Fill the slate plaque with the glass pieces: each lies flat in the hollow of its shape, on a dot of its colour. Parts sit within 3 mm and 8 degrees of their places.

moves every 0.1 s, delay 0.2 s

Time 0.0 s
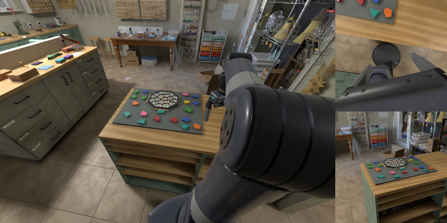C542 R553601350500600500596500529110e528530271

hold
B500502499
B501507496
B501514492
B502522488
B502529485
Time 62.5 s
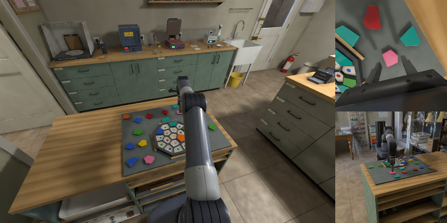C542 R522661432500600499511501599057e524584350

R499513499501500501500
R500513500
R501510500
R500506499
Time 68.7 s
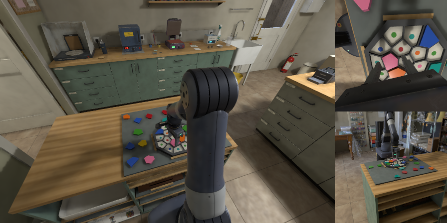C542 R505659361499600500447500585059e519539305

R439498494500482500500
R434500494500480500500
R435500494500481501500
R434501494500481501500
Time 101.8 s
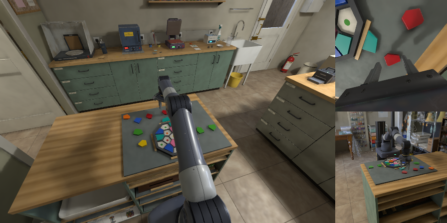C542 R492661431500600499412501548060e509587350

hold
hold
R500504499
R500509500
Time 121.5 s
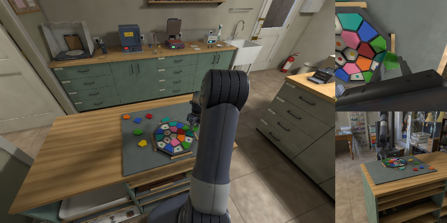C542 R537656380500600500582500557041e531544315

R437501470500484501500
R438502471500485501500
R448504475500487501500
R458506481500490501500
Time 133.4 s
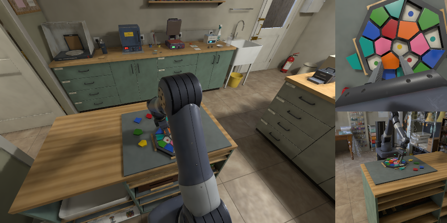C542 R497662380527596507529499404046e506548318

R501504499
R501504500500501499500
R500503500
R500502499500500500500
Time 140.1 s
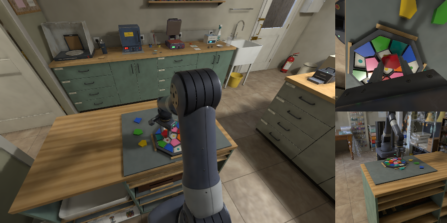C542 R496658370500600500419500559044e514542311

R503504497499496500500
R501503499
R501502500500500500500
hold
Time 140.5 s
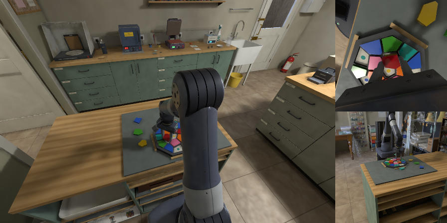C542 R498660366500600499411500546044e515542310

hold
hold
R500501499501500500500
R500503499
R501504499
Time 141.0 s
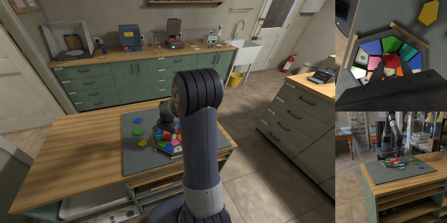C542 R498661366500600499411500545044e514542310

R501505500
R500505500
R500504500
hold
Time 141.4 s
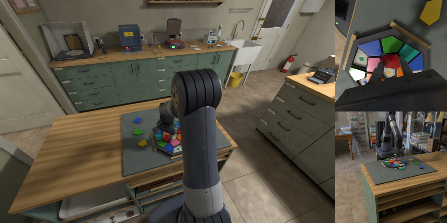C542 R498663366500600500411500545044e514542311

hold
R501500499
hold
R501500500500500501510
R500499500500500501506
hold
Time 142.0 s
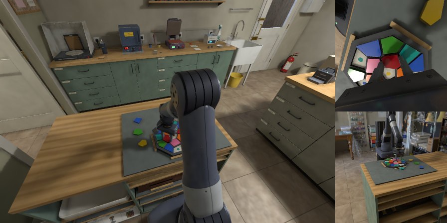C542 R498664366500600500411500545044e514543312

hold
hold
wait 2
R501496499
R501492499500500500522
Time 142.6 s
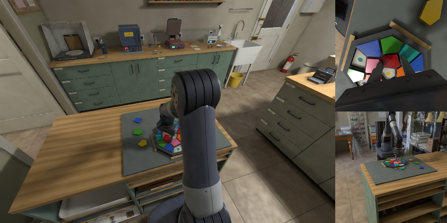C542 R497664366499600500411499545050e514543312

R498488500500499500500
R492486503500498500500
R479487507500495500500
R465491511500492500500
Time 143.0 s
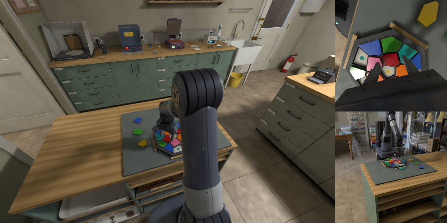C542 R496659367499600500410499544072e514542309

R451495516500489500500
R444498519500487500500
R440501520500486500500
R441502519500486500500
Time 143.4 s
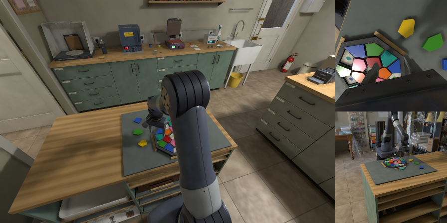C542 R476657374500600500404500530072e505546314

R449504516500488500500
R459505513500490501500
R474506508501494501500
R488505504501497501500
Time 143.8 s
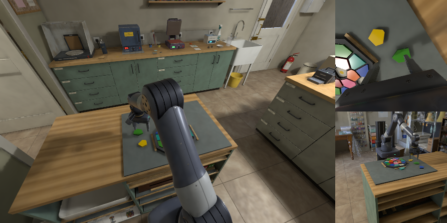C542 R456658380501600499401501513072e495554319

R496504501
R500502500
hold
hold
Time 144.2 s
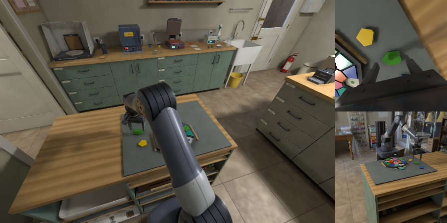C542 R450661382500600500400500509072e491558322

hold
hold
hold
R502499499
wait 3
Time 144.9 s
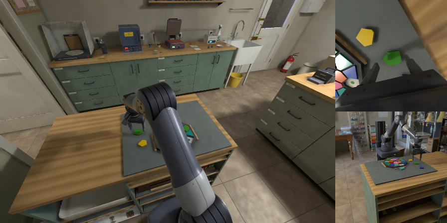C542 R451661382500600500400500509072e491558322

R501504499
R501509499
R501513499500501500500
R501514499
R501511500
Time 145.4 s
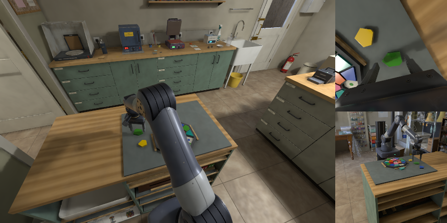C542 R451664382500600500400500509072e490559323

R500506500500500500500
hold
R501500499
R501499499500500500485
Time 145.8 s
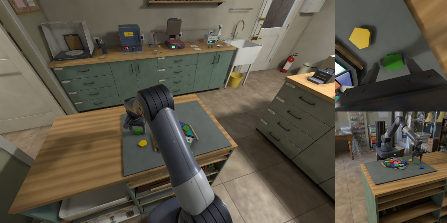C542 R450668382500600500400500510072e489561324

hold
R501499499
hold
hold
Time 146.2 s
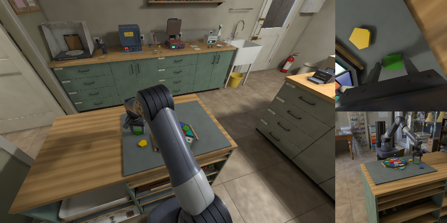C542 R450668382500600500400500510061e489561324

hold
R501494499
R502487499
R503479500500503500500
R505475501500507500500
R511477502500518500500
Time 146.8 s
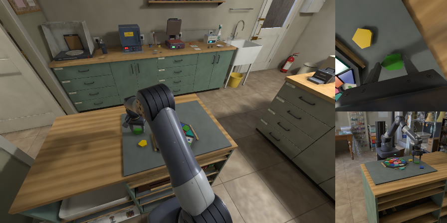C542 R451665382500600499401500510061e490560323

R518484504500530500500
R524491506500541500500
R529496507500548500500
R531499507500552500500
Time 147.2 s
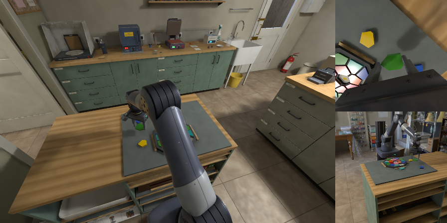C542 R456657384500600499410501543061e494556321

R530500507500552500500
R531499507500553500500
R531498507500553500500
R531498507500553500500
